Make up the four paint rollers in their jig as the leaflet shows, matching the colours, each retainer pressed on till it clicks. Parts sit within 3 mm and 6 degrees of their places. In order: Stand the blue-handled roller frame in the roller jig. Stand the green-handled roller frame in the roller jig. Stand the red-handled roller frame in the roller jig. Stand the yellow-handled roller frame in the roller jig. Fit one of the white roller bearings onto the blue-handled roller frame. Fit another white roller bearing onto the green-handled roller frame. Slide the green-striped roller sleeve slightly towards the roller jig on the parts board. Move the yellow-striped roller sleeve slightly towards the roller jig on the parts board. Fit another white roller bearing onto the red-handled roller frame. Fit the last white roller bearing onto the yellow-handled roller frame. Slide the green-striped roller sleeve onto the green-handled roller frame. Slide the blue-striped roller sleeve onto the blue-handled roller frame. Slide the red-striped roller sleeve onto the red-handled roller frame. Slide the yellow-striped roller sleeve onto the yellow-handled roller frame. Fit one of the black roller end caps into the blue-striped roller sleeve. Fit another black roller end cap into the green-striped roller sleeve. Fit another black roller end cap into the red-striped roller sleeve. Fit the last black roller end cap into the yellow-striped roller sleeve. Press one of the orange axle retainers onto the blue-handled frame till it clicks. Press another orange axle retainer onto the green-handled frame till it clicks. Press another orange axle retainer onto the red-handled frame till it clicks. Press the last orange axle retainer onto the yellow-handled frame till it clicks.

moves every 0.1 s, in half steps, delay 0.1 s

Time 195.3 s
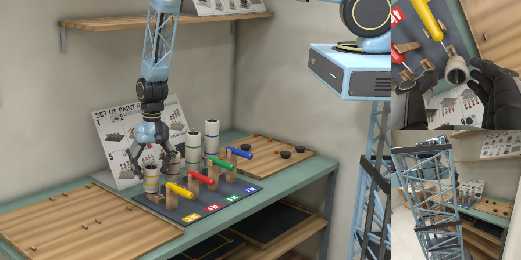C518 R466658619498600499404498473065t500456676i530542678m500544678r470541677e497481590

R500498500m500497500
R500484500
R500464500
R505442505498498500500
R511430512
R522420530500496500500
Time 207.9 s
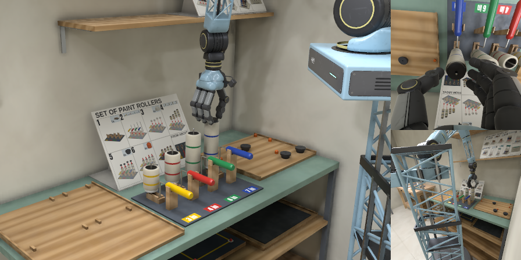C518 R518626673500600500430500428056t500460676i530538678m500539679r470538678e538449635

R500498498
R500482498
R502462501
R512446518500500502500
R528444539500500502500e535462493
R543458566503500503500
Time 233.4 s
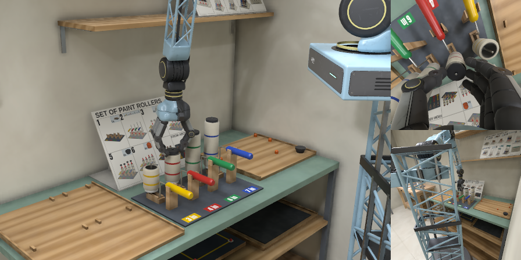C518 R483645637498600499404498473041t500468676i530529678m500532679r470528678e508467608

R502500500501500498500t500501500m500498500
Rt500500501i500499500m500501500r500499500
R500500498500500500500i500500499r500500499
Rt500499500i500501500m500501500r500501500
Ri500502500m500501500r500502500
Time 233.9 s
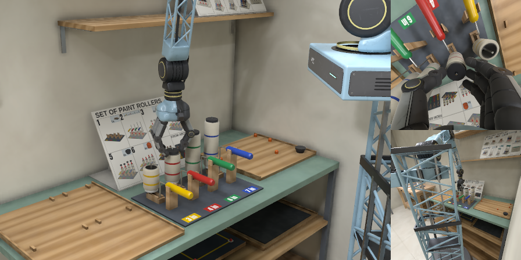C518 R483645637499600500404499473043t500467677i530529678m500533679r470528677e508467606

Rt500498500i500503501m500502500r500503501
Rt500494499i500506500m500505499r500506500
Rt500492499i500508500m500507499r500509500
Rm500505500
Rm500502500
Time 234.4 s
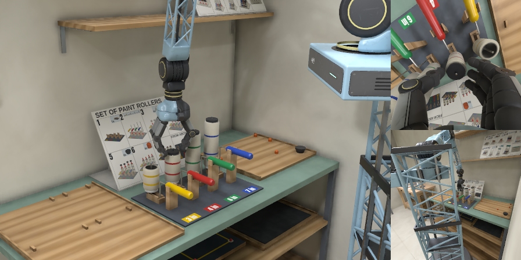C518 R483645637499600500404499473054t500461676i530536678m500539678r470536678e508467607

Rt500499500
hold
R500488500
R500468500
R508444506500502500500
R522428515500504500500
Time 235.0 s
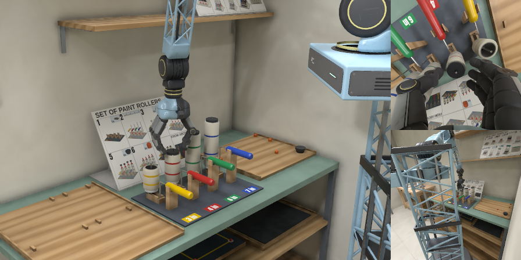C518 R483642637499600500404499473057t500459676i530539678m500540678r470539678e509464606

R540422527502506500500e536434485
R555424538502508500500e541436492
R567430546501510498500
R574440552501512498500
R579452555501512498500
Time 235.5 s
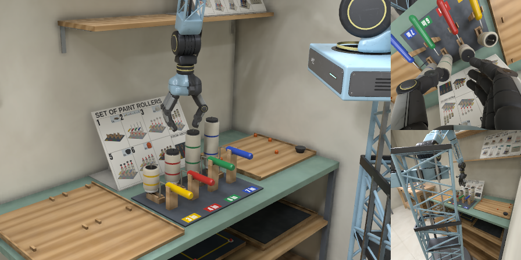C518 R494622645499600501402499479057t500459676i530539678m500540678r470539678e520447604

R584464558502514500500
R586476559504514499500
R589486563503514497500
R587494563503514497500
R587498563504514499500e539496550
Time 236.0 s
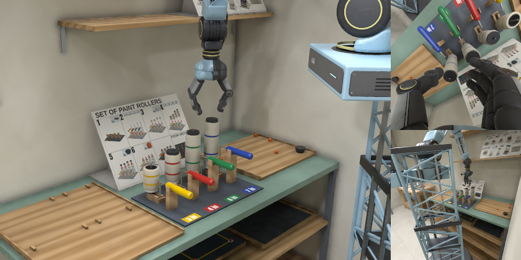C518 R517613661499600504400500491057t500459676i530539678m500540678r470539678e533438615

R589500563502514500500
R591500560502514500500
R589500561503514497500
R589500561503514497500
R589500561504514499500
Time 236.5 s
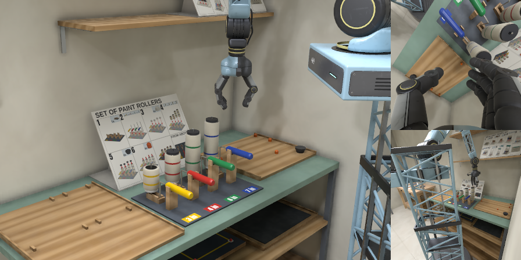C518 R541613678501600506400501504057t500459676i530539678m500540678r470539678e545437629

R589500563504516499500
R589502563504516499500e544508545
R587506561504514499500e544512547
R586516559504512499500e550518552
R586526559504514499500e551526556
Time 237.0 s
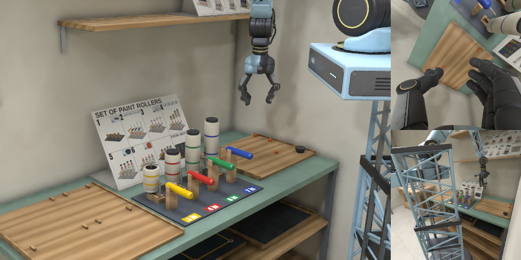C518 R565614695503600509402501518057t500459676i530539678m500540678r470539678e559439643

R584538558504514499500e552536562
R577548555504512499500e553544565
R572560551502510500500e553554567
R567570546502510500500e555562567
R562578543504510501500e557566564
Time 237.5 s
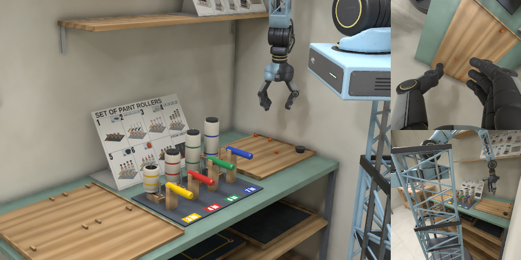C518 R586625711504599511404501529057t500459676i530539678m500540678r470539678e572450660

R557582540504510501500e556570563
R555582538504508499500e557574558
R555584538504508499500e558576554
R555584538504510501500e557578548
R555582538504508501500e554580543
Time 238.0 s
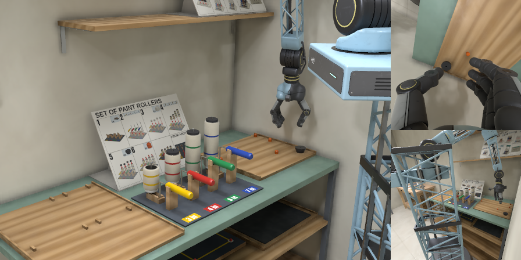C518 R602648722506599512407501538057t500459676i530539678m500540678r470539678e585470676

R550574535504508499500e547572534
R542564529504506499500e542564527
R532548521502504500500e533548519
R520532514502504501500e526532512
R511516510e516516506
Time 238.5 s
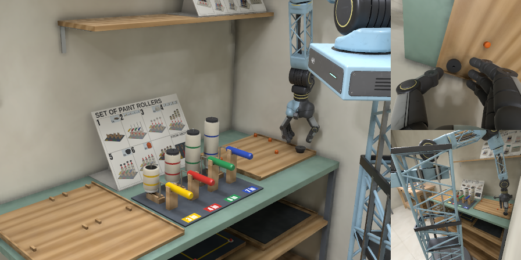C518 R614666731507599513410501544057t500459676i530539678m500540678r470539678e595489684

Re507506502
hold
R500498498
hold
hold
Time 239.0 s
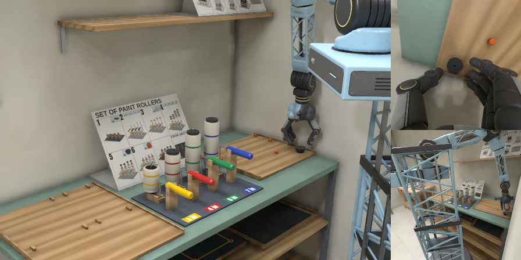C518 R616669732507599514411500545057t500459676i530539678m500540678r470539678e597492685

R500502500
R502518500
R506534499
R504536499
R502528500
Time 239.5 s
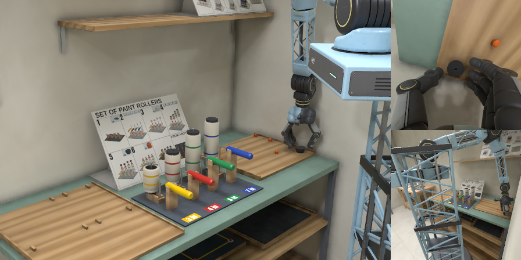C518 R616673732507599514411500545057t500459676i530539678m500540678r470539678e598495686

R500514498
hold
hold
R500500500t500502500i500498500m500498500r500499500
Rt500505500i500495500m500495500r500495500
Rm500491500r500492500
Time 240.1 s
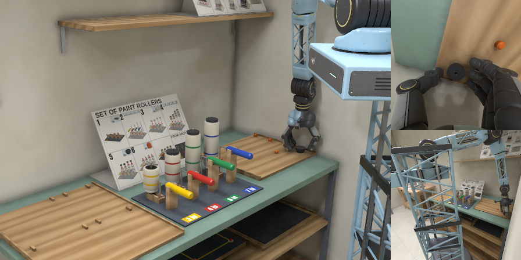C518 R616676732507599514411500545057t500459676i530539678m500539678r470539678e599498687

Rt500505500i500495500m500495500r500495500
Rt500505500i500495500m500495500r500495500
Rt500505500i500495500m500496500r500496500
Rt500502500i500499500m500498500r500499500
Rt500506498i500498499m500496499r500498499
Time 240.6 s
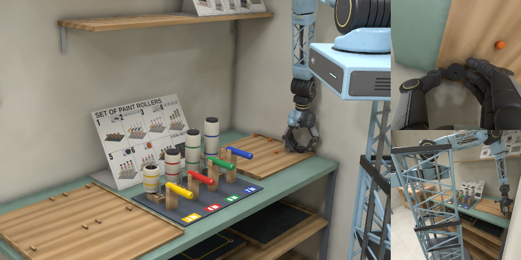C518 R616676732507599514411500545043t500465676i530531678m500532678r470531678e599498687

Rt500510497i500497499m500494498r500497499
Rt500510497i500496499m500493498r500496499
Rt500510498i500496499m500491498r500496500
Rm500489498r500497500
Ri500498500
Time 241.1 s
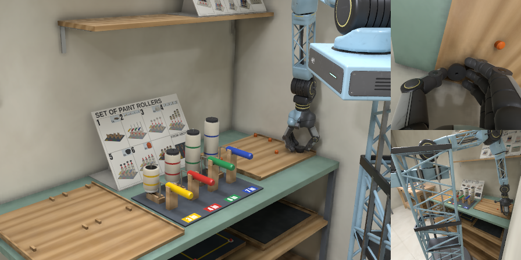C518 R616676732507599514411500545041t500469675i530527677m500533678r470527677e599498687

Rt500506499m500490498
Rt500504499m500491498
R500496500t500502500i500501501r500501501
R500480498t500502500i500502501m500492499r500502501
R495458497t500501500m500493499
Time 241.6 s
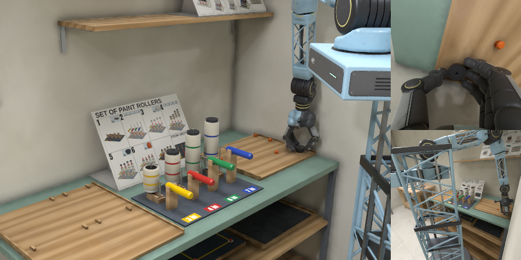C518 R616676732507599514411500545041t500469676i530526677m500533679r470526677e599498687

R482434486i500502500r500502500
R465418475t500501500m500494499
R453414466
R447416461498498499500
R447416459
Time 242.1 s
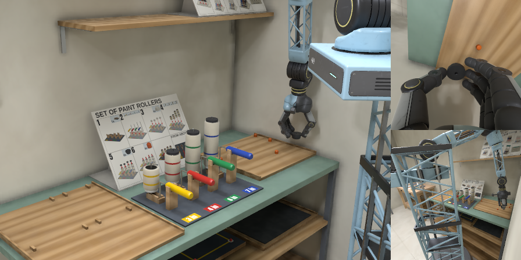C518 R608656726506599515411499545042t500467676i530528678m500532679r470528678e594481681

R445416460
R445416460500500500500t500503499
R445416458
R443418458
R440422457m500494498e421436429
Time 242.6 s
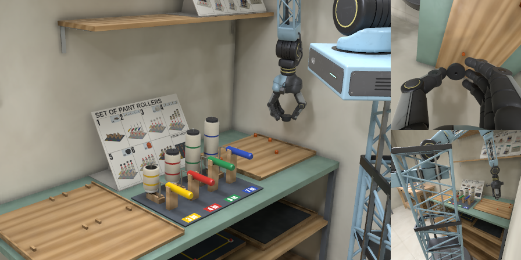C518 R594633715506599515410499544042t500467676i530528678m500532679r470528678e580458668

R435430452498498499500
R428438449t500504499
R423448445t500505499i500499500m500494499r500499500
R420460441
R416474440500498500500
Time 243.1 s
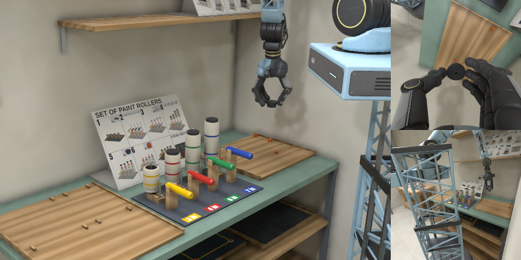C518 R573616699507599514410500543041t500467676i530528678m500532678r470528678e558441644

R413484439t500505499m500493499
R415492436m500494499
R413496437498498500500t500504499e425500428
R412500435t500503499e424506426
R411502437i500501500r500501500e431506426
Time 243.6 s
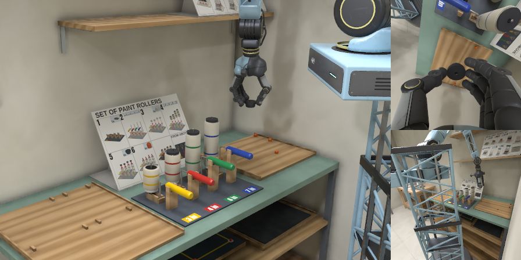C518 R549613682506599514409499541041t500467676i530527678m500532679r470527678e540439626

R413500439500498498500t500502499e436506423
R413500437e439508418
R412500435500498500500t500503499e440510416
R412500435t500505499i500499500m500493498r500499500e444512413
R413500437500498500500t500506499e450514413
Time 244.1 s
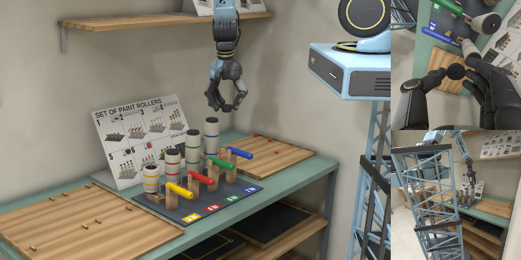C518 R528613667506599514408500540042t500467676i530528678m500532679r470528678e527441608

R413500437i500498500r500498500e454518410
R413500437500498500500e457520408
R413502437e460522411
R415506438500498500500t500504499i500501500r500501500e463526416
R413512439t500503500m500494499e467530422
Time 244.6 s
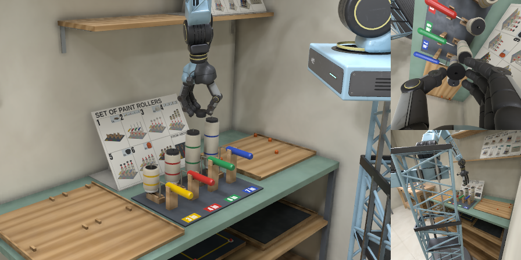C518 R505613649506599514408500539041t500468676i530526678m500532679r470526678e514445584

R415524438500498500500e467538430
R418534440500498502500t500502500e467546438
R423548445
R428558449500498502500i500501500m500495499r500501500
R435566452
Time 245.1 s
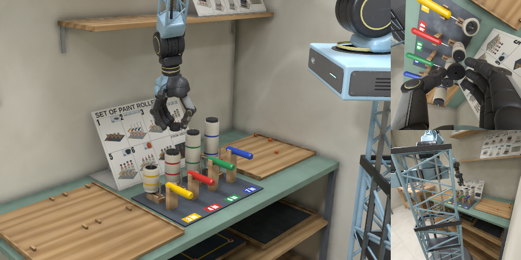C518 R483623633506599514408500538042t500467676i530527678m500532679r470527678e505457564

R440572457
R450568465
R460558473499498502500
R473540482t500503499e485538489
R485524487e491526488
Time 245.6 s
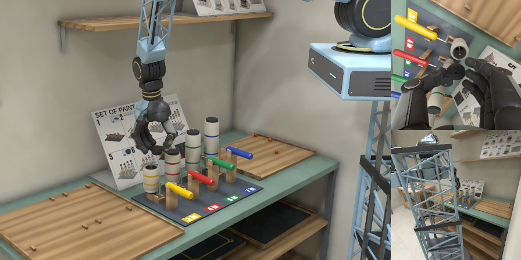C518 R469640623506599514407501537042t500467676i530528678m500532679r470528678e497474558

R492510492e497510497
Rm500494499e501500504
R500500502t500504499i500499500r500499500
hold
hold
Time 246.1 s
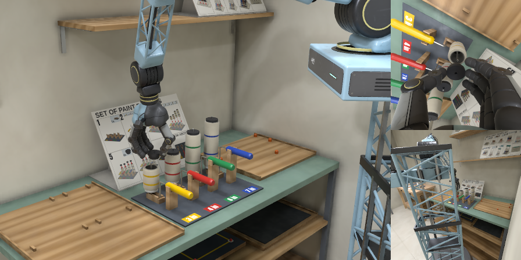C518 R468642622505599514407500537042t500467676i530528678m500532679r470528678e496478556

hold
hold
Rt500503499m500495499
R499500496i500501500r500501500
R496500493
R493502489502500500500m500494498
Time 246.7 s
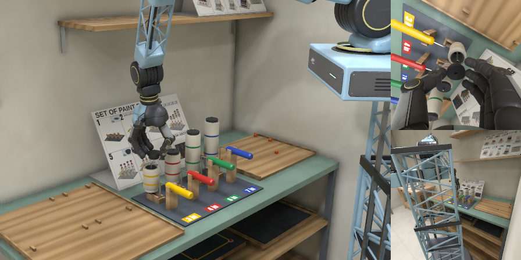C518 R468642622505599514407500537042t500467676i530528678m500532679r470528678e496478556

R493502489502500501500t500504499
R493502489t500505499i500499500m500493498r500499500
R496502491t500506499
R496502491500500502500i500498500r500498500
R496504493
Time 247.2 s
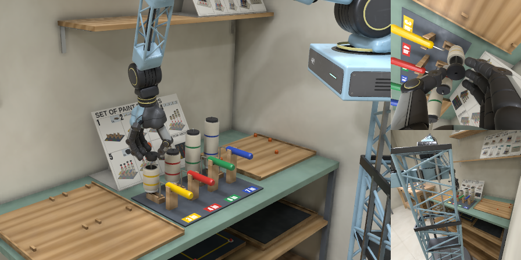C518 R466643619504599515407498537041t500467676i530527678m500532678r470527678e496478553

R498504499t500505499m500494499
R500508502t500504499i500501500r500501500
R500510502t500503499m500494499
R500510500t500502500m500494499
R500510500i500501500m500495499r500501500
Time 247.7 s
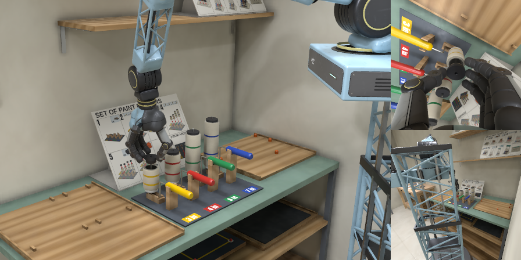C518 R466645618504599515407498537041t500467676i530527678m500532679r470527678e495480553

R500512500
R500512500t500503499m500495499
R500510500
R500510498
R500512498m500494499
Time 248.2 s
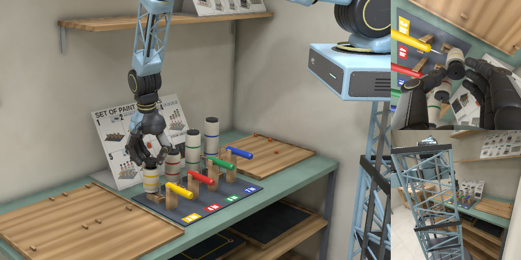C518 R465648618504599515407498537042t500467676i530528678m500532679r470528678e494482554

R500512500t500504499
R500512500i500499500r500499500
R500510498
R500510498
R500506500500500498500
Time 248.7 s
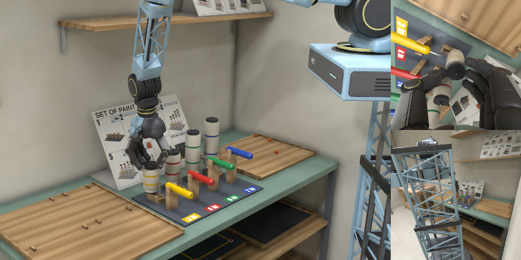C518 R465651618504599515407498537041t500467676i530527678m500532679r470527678e493484555

hold
Ri500501500r500501500
hold
Rt500502500m500496499
R500500500t500501500i500499500m500499500r500499500
Rt500499500i500499500m500501500r500499500
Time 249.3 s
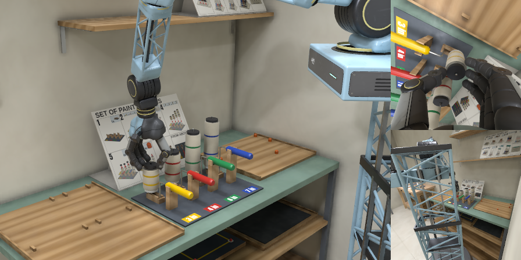C518 R465652618505599515407499537042t500467676i530528678m500532679r470528678e493485555

Ri500501500r500501500
Rt500499500m500501500
Rt500499500i500502500m500501500r500502500
Rt500497500i500504500m500503500r500504500
Rt500494500i500508500m500506500r500508500
Ri500508500m500504499r500508500
hold
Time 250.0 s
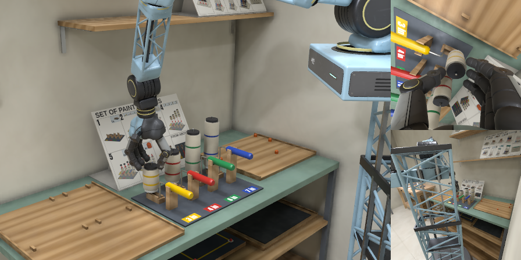C518 R465652618505599515407499537049t500464676i530532678m500536679r470532678e493485555

hold
hold
R500498500
R500486500
R502472501m500499500
R508460508
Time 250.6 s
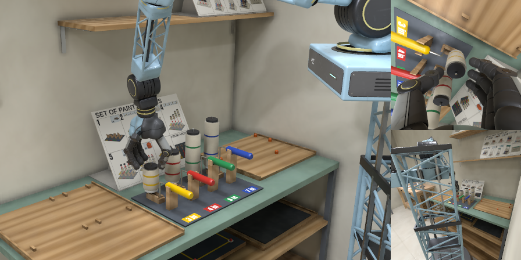C518 R465651618505599515407499537055t500460676i530537678m500538678r470537678e493484555

R517458519
R525472527
R528490530
R525500525
R516500515
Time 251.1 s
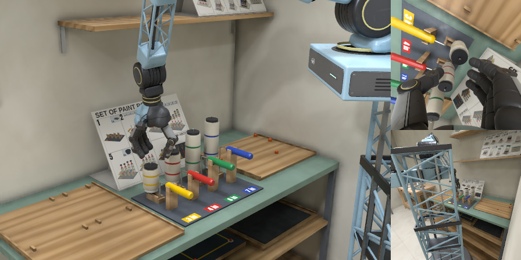C518 R470643623505599515407499537054t500460676i530537678m500537678r470537678e496476559

R508498506
hold
hold
Ri500501500m500501500r500501500
Rt500493502i500514503m500508502r500514503
Rt500475505i500536504m500525504r500536504
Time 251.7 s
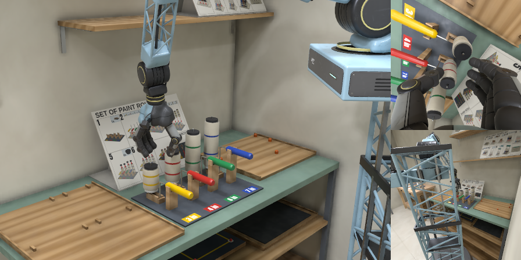C518 R472643625505599515407499537055t500460676i530538678m500538678r470538678e496476562

Rt500459503i500565491m500539503r500565491
Rt500455498i500564483m500539499r500564483
Rt500470496i500544481m500530496r500545481
Ri500523486r500521487
Rt500491497i500513489r500514489
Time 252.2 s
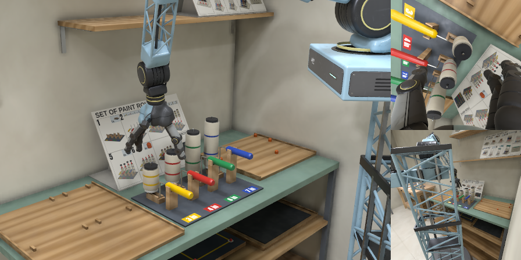C518 R472643625505599515407499537150t500413678i530614666m500586680r470614666e496476561

Rt500495498i500509493
R502498501t500499498m500499499r500506495
R511484510500496500500t500505499m500495499
R521466518500494500500t500508499m500492499
R536444530498490500500t500509500m500491500e524442529
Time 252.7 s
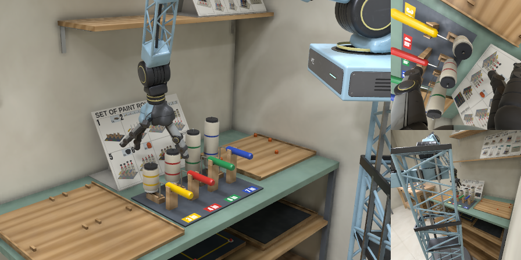C518 R473642626505599515407499536152t500410676i530625657m500587678r470624657e497474562

R547428540498488500500t500510500m500491500e535426541
R555424548498486500500t500509500m500490500e544420553
R562428551498482499500t500508500m500489500
R567438556496480499500t500506500m500489500
R572448561496480499500t500506499m500489500
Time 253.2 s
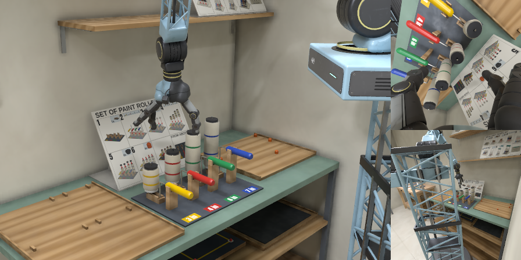C518 R486624637502599514403498524125t500424676i530625657m500572678r470625657e507454575

R578460566498480499500t500506499m500489500
R580470565496478499500t500507499m500489500e556458585
R577482564496480499500t500508500m500488500e552472586
R575492562496480499500t500509500m500488500e552480586
R573498563498480499500t500509500m500488495e554486588
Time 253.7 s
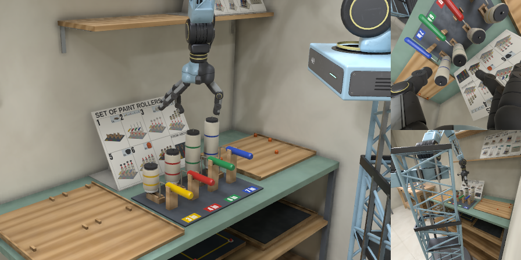C518 R506614654499599511400499504099t500433676i530625657m500555678r470625657e523441599

R570498561498482500500t500509500m500488490e558488587
R570498559496482501500t500509500m500489486e561490584
R572500561496480499500t500509500m500490487e565494581
R577500564498478499500t500509499m500491492e569496580
R580502565498478500500t500510494m500490496e570498578
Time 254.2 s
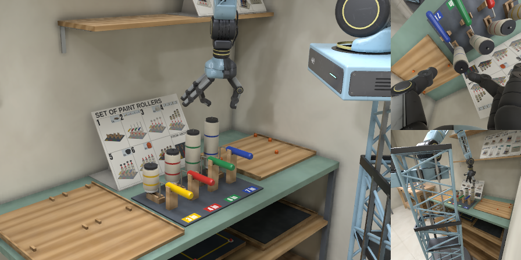C518 R525613670498600508401499484067t500445676i530625657m500535664r470625657e539438622

R580504567496478501500t500511489m500491499e572504575
R580514567496478501500t500511485
R579524569496478501500t500511487
R578536566496480499500t500510492
R573546563498480500500t500508497
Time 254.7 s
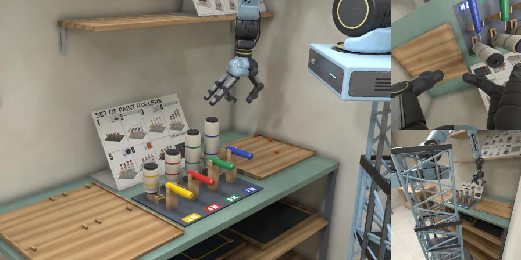C518 R546616689496600504407498464038t500463661i530625657m500524660r470625657e558440643

R567560558498482500500t500506500
R565568554498484500500t500505501
R559576549498484500500t500503500m500499499
R554580545498484500500t500504499i500498501m500496498r500497503
R552582543500486500500t500502500i500500499m500499500r500501500e544578561
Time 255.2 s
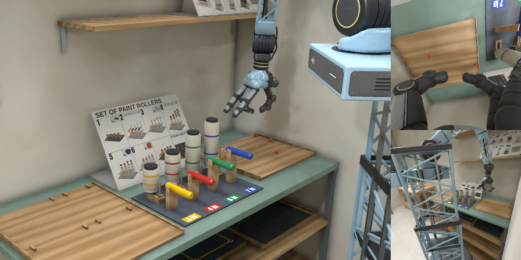C518 R564633704496600501415497448029t500472658i530625657m500524660r470625657e573455664

R552584543500486500500t500501499i500500499m500498499r500499501e540580556
R552584543500486500500t500501500i500502499m500502501r500501499e543582551
R552584543498486500500e546584546
R552582543499486502500r500503497e547586542
R551580541500486502500e546582536
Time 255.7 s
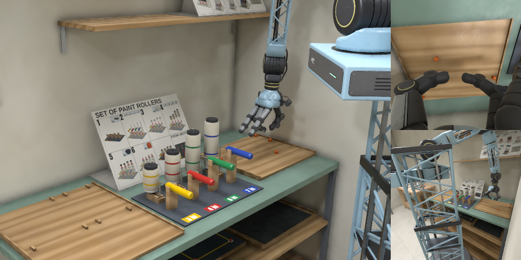C518 R578656716496600498423496437026t500474658i530625656m500523660r470622659e585478679

R546572536500488500500e542574529
R536558530500490500500r500504496e532564521
R524540521502492500500
R515524513502496500500
R508510506
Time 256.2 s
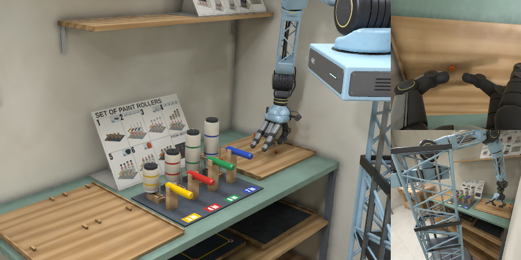C518 R589674726496600496430494429026t500474658i530625657m500523660r470622659e594497686

hold
hold
R498500499
hold
hold
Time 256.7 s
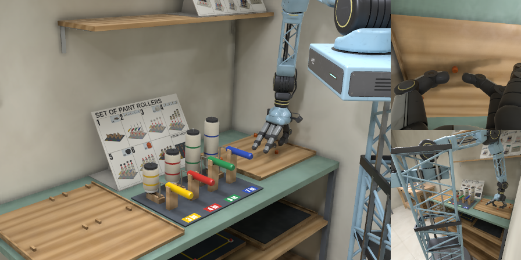C518 R590675726496600496430495428026t500474658i530625657m500523660r470622659e594498686

hold
R498512500
R498524500
R498532500
R499532502
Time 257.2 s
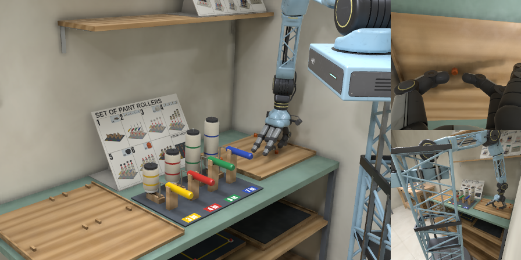C518 R590678727496600496430495429026t500474658i530625657m500523660r470622659e594501686

R500526498
R500516498
R500508500
hold
hold
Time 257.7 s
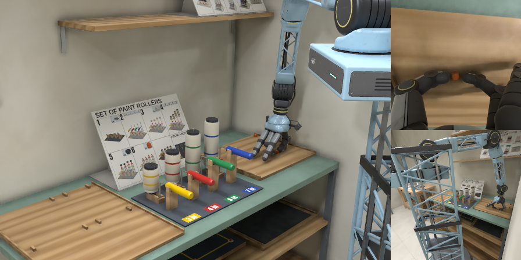C518 R590683727496600497430495429025t500475657i530625657m500523660r470622659e594506687

Rt500502501m500497500r500503497
Rt500506501m500493500
Rt500509501m500490500
Rt500500501m500498499r500503497
Rt500502499i500497502m500495497r500501499
Rt500503498i500494505m500492495r500497502
